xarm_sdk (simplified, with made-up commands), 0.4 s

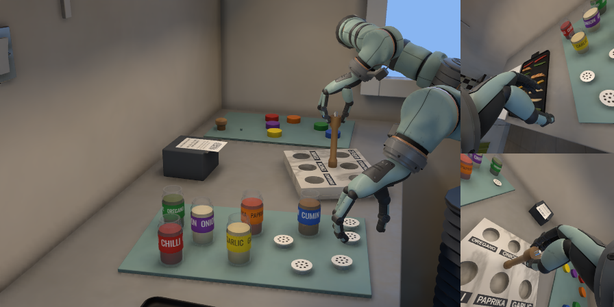R 460 -229 158, 0 1 -100, 84 -55 -1, 18, tips 10 22 104, 20 54 106, 4 53 104. L 697 240 138, 0 0 -100, -100 0 0, 55, tips 12 -5 104, 20 -73 106, 5 -73 105. Base. Camera 1140 850 530, -33 -88 -35, -93 36 -1
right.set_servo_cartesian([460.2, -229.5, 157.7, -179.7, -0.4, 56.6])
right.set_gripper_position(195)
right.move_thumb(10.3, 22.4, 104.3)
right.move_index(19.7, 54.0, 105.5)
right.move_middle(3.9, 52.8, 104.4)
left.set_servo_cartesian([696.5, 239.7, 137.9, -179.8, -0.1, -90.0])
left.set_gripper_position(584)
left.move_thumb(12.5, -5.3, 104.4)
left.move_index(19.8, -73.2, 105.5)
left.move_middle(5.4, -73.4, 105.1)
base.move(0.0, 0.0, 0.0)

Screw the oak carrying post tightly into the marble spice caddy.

right.set_servo_cartesian([462.0, -228.9, 158.2, -180.2, 0.1, 43.6])
right.set_gripper_position(39)
right.move_thumb(17.5, 52.3, 91.3)
right.move_index(17.3, 37.8, 99.6)
right.move_middle(5.1, 42.7, 99.1)
left.set_servo_cartesian([696.8, 240.1, 137.5, -179.9, -0.1, -90.0])
left.set_gripper_position(580)
left.move_thumb(12.3, -5.3, 104.0)
left.move_index(19.7, -72.6, 105.1)
left.move_middle(5.4, -73.6, 105.1)
